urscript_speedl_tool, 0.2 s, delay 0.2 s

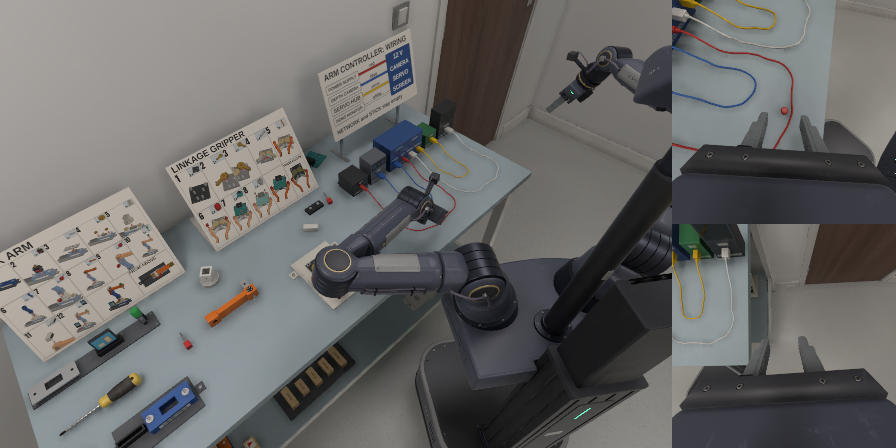R 692 817 1181, -33 88 34, 72 1 69, 41. L 251 945 829, 43 76 48, 74 0 -67, 46. Base. Camera 1007, -5 76 65, 100 6 0

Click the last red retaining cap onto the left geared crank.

speedl(in_tool([0.000, 0.000, 0.000, 0.00, 0.00, 0.00]), a=5) # right
rq_move(161) # right
speedl(in_tool([-0.001, 0.001, 0.001, -0.01, 0.01, 0.01]), a=5) # left
rq_move(149) # left
set_base([0.000, 0.000, 0.00])
